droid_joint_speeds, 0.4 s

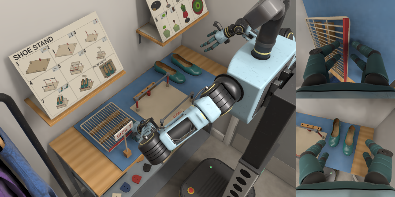R joints -22 38 20 134 -133 69 -90, 452 -319 281, 68 18 -71, 26 -97 0, 93, tips 19 -55 131, 19 54 131, -19 54 131, -19 -54 131. L joints 33 66 -83 102 0 -36 87, 459 320 53, 63 0 -78, -78 0 -63, 26, tips 19 21 131, 19 -21 131, -19 -21 131, -19 21 131. Torso joints 870. Base. Camera -184 835 1253, 46 -47 -75, -73 -68 -2

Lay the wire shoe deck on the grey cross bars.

[0.00, 0.00, 0.00, 0.00, 0.00, 0.00, 0.00, 0.17, 0.000, 0.000, 0.000, 0.000, 0.000, 0.000, 0.000, 0.000, 0.000, 0.000, 0.000, 0.000, 0.00, -0.02, 0.00, -0.03, 0.00, 0.01, -0.01, 0.79, 0.000, -0.006, 0.000, 0.000, 0.005, 0.000, 0.000, 0.004, 0.000, 0.000, -0.005, 0.000, 0.000, 0.000, 0.000, 0.000]
